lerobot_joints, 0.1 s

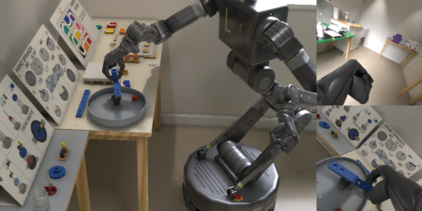R joints 63 13 -47 84 20 -98 54, 604 -96 140, -1 -1 -100, 97 -25 -1, 18, tips 15 29 124, 23 62 125, 7 63 125, -10 43 56, -22 42 51. L joints -32 32 52 133 10 -72 111, 290 608 164, 80 19 -57, 23 -97 0, 0, tips 21 -44 81, 17 -48 124, 6 -44 74, -10 -41 66, -22 -39 60. Torso joints 282. Base. Camera 1117 1516 1162, -33 -75 -57, -91 41 0
{"right_j1.pos": 62.6, "right_j2.pos": 13.2, "right_j3.pos": -46.7, "right_j4.pos": 83.6, "right_j5.pos": 19.6, "right_j6.pos": -97.8, "right_j7.pos": 53.7, "right_grip.pos": 19, "right_thumb_x.pos": 14.7, "right_thumb_y.pos": 29.0, "right_thumb_z.pos": 124.4, "right_index_x.pos": 23.2, "right_index_y.pos": 62.2, "right_index_z.pos": 125.3, "right_middle_x.pos": 6.8, "right_middle_y.pos": 62.6, "right_middle_z.pos": 125.0, "right_ring_x.pos": -10.3, "right_ring_y.pos": 43.0, "right_ring_z.pos": 55.8, "right_little_x.pos": -21.9, "right_little_y.pos": 41.8, "right_little_z.pos": 51.1, "left_j1.pos": -31.7, "left_j2.pos": 32.5, "left_j3.pos": 51.7, "left_j4.pos": 132.8, "left_j5.pos": 10.3, "left_j6.pos": -71.9, "left_j7.pos": 111.3, "left_grip.pos": 0, "left_thumb_x.pos": 21.0, "left_thumb_y.pos": -44.5, "left_thumb_z.pos": 80.6, "left_index_x.pos": 17.2, "left_index_y.pos": -47.7, "left_index_z.pos": 124.5, "left_middle_x.pos": 6.1, "left_middle_y.pos": -43.6, "left_middle_z.pos": 74.3, "left_ring_x.pos": -9.6, "left_ring_y.pos": -40.6, "left_ring_z.pos": 66.3, "left_little_x.pos": -22.2, "left_little_y.pos": -38.8, "left_little_z.pos": 59.8, "t1.pos": 281.6, "forward.pos": 0.0, "left.pos": 0.0, "turn_left.pos": 0.0}

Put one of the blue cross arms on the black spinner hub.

{"right_j1.pos": 64.4, "right_j2.pos": 9.2, "right_j3.pos": -47.6, "right_j4.pos": 75.8, "right_j5.pos": 18.7, "right_j6.pos": -93.2, "right_j7.pos": 52.8, "right_grip.pos": 3, "right_thumb_x.pos": 17.7, "right_thumb_y.pos": 53.2, "right_thumb_z.pos": 116.3, "right_index_x.pos": 22.2, "right_index_y.pos": 49.3, "right_index_z.pos": 121.3, "right_middle_x.pos": 5.8, "right_middle_y.pos": 52.6, "right_middle_z.pos": 121.0, "right_ring_x.pos": -10.6, "right_ring_y.pos": 42.5, "right_ring_z.pos": 56.4, "right_little_x.pos": -21.1, "right_little_y.pos": 40.9, "right_little_z.pos": 51.8, "left_j1.pos": -31.8, "left_j2.pos": 32.5, "left_j3.pos": 51.7, "left_j4.pos": 132.9, "left_j5.pos": 10.3, "left_j6.pos": -71.9, "left_j7.pos": 111.3, "left_grip.pos": 0, "left_thumb_x.pos": 20.6, "left_thumb_y.pos": -44.4, "left_thumb_z.pos": 80.5, "left_index_x.pos": 16.6, "left_index_y.pos": -47.6, "left_index_z.pos": 124.4, "left_middle_x.pos": 6.0, "left_middle_y.pos": -43.9, "left_middle_z.pos": 74.4, "left_ring_x.pos": -9.7, "left_ring_y.pos": -40.0, "left_ring_z.pos": 66.7, "left_little_x.pos": -22.3, "left_little_y.pos": -38.6, "left_little_z.pos": 59.5, "t1.pos": 281.6, "forward.pos": 0.0, "left.pos": 0.0, "turn_left.pos": 0.0}
